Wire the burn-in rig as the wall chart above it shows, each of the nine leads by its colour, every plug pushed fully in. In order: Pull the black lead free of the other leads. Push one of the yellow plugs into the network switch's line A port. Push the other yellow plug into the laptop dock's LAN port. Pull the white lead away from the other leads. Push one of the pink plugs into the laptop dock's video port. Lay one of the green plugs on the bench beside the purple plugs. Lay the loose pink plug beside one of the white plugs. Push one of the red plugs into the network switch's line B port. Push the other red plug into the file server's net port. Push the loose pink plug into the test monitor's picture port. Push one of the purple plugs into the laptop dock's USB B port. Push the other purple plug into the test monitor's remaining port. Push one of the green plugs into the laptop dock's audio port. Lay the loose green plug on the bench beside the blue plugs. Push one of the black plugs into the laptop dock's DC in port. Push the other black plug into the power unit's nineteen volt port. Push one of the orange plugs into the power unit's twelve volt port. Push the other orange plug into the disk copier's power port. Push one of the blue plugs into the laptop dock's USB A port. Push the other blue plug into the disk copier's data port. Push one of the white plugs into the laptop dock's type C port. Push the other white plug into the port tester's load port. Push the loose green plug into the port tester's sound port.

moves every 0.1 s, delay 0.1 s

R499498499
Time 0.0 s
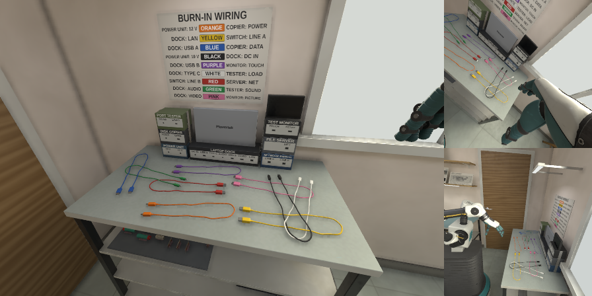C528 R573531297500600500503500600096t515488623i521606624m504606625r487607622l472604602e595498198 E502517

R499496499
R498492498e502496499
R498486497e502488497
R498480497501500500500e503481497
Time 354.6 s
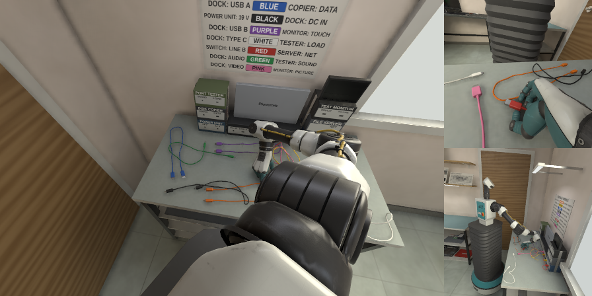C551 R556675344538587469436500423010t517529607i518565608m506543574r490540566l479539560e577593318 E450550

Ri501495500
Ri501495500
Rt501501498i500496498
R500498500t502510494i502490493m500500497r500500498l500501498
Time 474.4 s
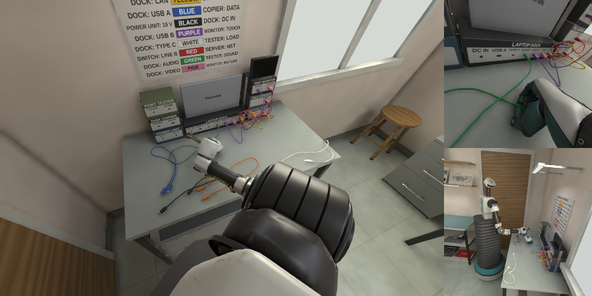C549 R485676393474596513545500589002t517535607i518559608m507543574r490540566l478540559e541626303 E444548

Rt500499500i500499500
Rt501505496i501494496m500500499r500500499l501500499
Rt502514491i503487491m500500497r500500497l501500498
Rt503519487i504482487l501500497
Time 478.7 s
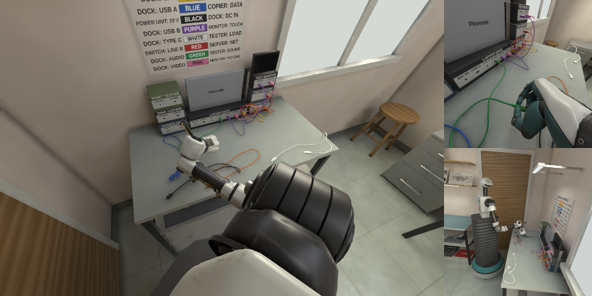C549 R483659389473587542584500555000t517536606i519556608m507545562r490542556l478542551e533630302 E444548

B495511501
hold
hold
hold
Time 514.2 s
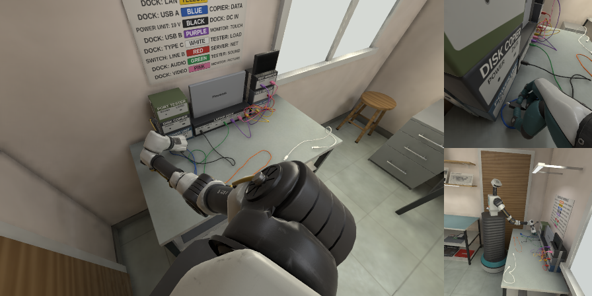C549 R445669397468588535586511550001t518535606i519557609m507545562r490543556l478542551e490619305 E444548

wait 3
R500498498
R501498497
hold
hold
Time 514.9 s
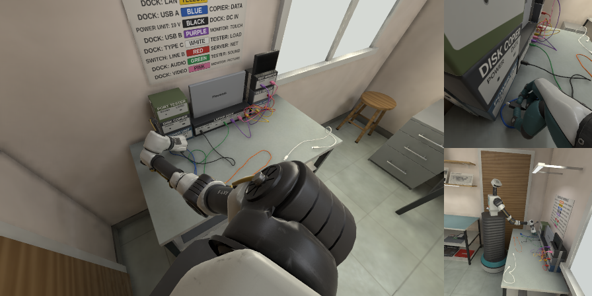C549 R445669396468588535586511550001t518535606i519557609m507545562r490543556l478542551e490620305 E444548

hold
R499496502499500499500
R498495504498500499500
R497496505
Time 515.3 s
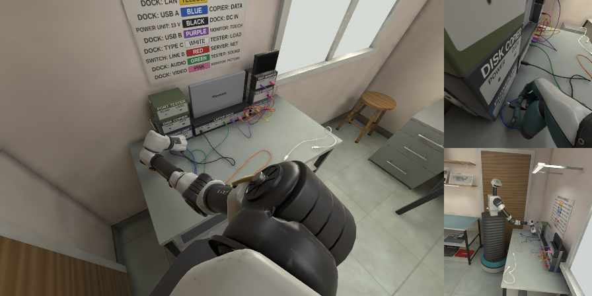C549 R445668397469589534586511550001t518535606i519557609m507545562r490543556l478542551e489619305 E444548

R498498504
R498498503
R498498502
R498497502
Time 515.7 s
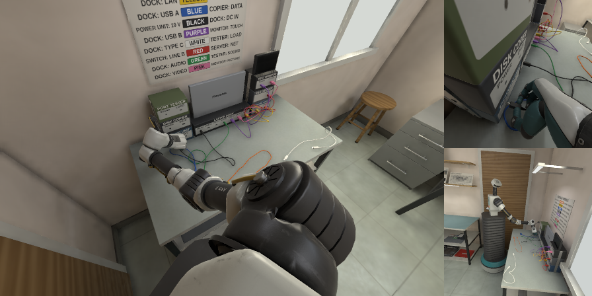C549 R444669399469589533586511550001t518535606i519557609m507545562r490543556l478542551e487617308 E444548

hold
R499497500
hold
hold
R498497502500500500500
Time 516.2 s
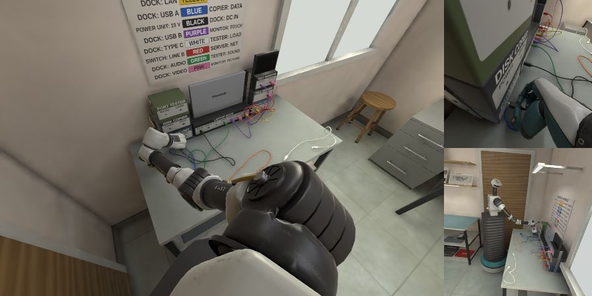C549 R443669400469589533586511550001t518535606i519557609m507545562r490543556l478542551e486616308 E444548

R496496505
R495495507500500500500
R494495508
R492495510t505520489i505480484
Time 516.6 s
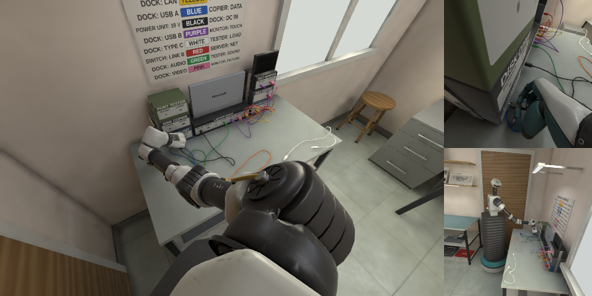C549 R443669401470590532586511549001t516535606i519557609m507545562r490543556l478542551e484614310 E444548

R492495510
R493495508
R494496506t506520487i505480485
hold
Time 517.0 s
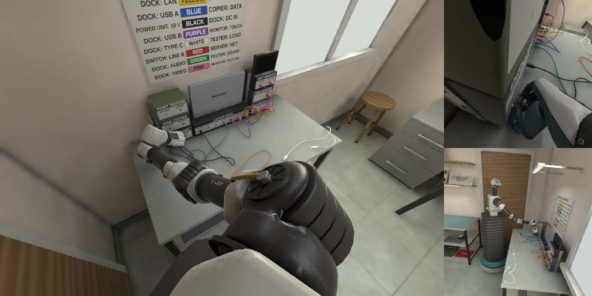C549 R442668403470590532586511549001t514535606i518557608m507545562r490543556l478542551e482611312 E444548

hold
R498497500500500500500t505516491i504484490
R500497498t502506497i501494497
R501498498t500499500i500501500
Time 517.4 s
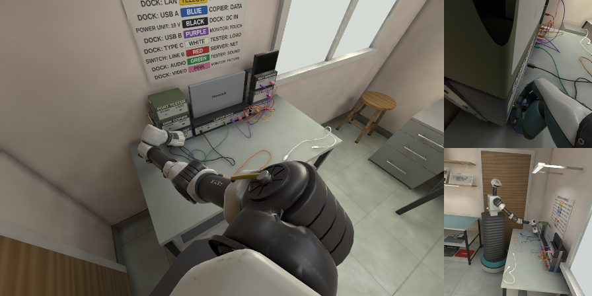C549 R442668403470590532587511549001t514535606i518557609m507545562r490543556l478542551e482611312 E444548

R501499497t500496501i500503500
R503500491
R506502485i500502500
R507503484t500501499
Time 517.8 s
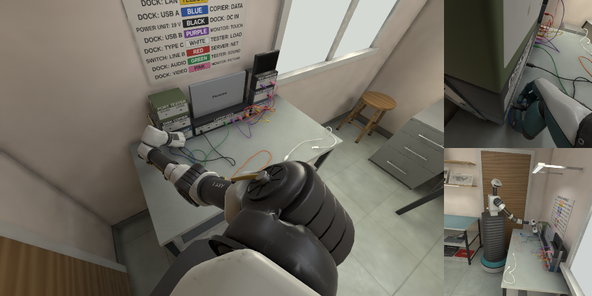C549 R443669400470590532586511549006t514531607i518560609m507545562r490543556l478542551e484613310 E444548

R505502487
R502500492t502501499i500501499m500499505r500499502l501498502
R501499496m500499506r500498506l500498505
Rt503500500m500500507r500498504l500499504
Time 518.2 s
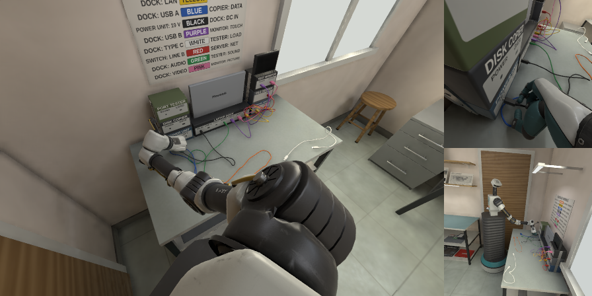C549 R444670397470590532586511549005t515532606i518561608m507544565r490542557l479540552e488618306 E444548

Rt502504500i500495500m499500508r500498508l500499506
hold
Rt500504500i500495500
Ri501495500m500500501
